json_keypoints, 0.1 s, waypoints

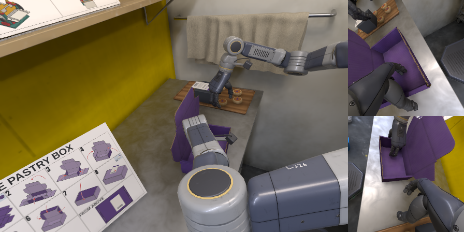R 502 -220 146, -17 -24 -96, 53 80 -29, 54, tips 15 12 125, 23 81 125, 6 81 125, -10 40 66, -21 39 60. L 475 77 39, -8 30 -95, -22 92 32, 88, tips 15 5 124, 24 -98 125, 6 -99 126, -10 -40 67, -21 -39 60. Base. Camera 295 493 640, 45 -65 -61, -87 -49 -12
{"right": {"points": [523.0, -191.0, 260.3, 482.7, -249.3, 156.5, 522.1, -190.2, 134.7], "thumb": [15.3, 11.7, 124.6], "index": [23.2, 80.9, 125.4], "middle": [6.4, 81.1, 125.2], "ring": [-10.0, 40.0, 66.5], "little": [-21.0, 39.4, 59.6]}, "left": {"points": [485.0, 40.2, 153.1, 462.9, 126.7, 56.4, 487.0, 26.8, 22.2], "thumb": [14.8, 4.9, 124.2], "index": [23.9, -98.2, 125.2], "middle": [6.0, -98.7, 125.7], "ring": [-10.1, -40.5, 66.6], "little": [-21.0, -39.2, 59.8]}, "base": [0.0, 0.0, 0.000]}

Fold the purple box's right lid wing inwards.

{"right": {"points": [593.7, -207.1, 268.2, 535.2, -264.8, 173.6, 581.3, -217.6, 143.9], "thumb": [15.3, 12.9, 124.6], "index": [23.2, 80.0, 125.5], "middle": [6.4, 80.0, 125.2], "ring": [-10.0, 40.0, 65.0], "little": [-21.0, 38.4, 59.6]}, "left": {"points": [483.7, 43.9, 135.5, 462.0, 129.7, 38.1, 486.1, 29.6, 4.7], "thumb": [15.2, 4.8, 124.4], "index": [23.6, -98.2, 125.2], "middle": [5.9, -98.9, 125.6], "ring": [-10.2, -40.8, 67.7], "little": [-20.6, -39.2, 59.9]}, "base": [-0.1, -0.3, 0.000]}
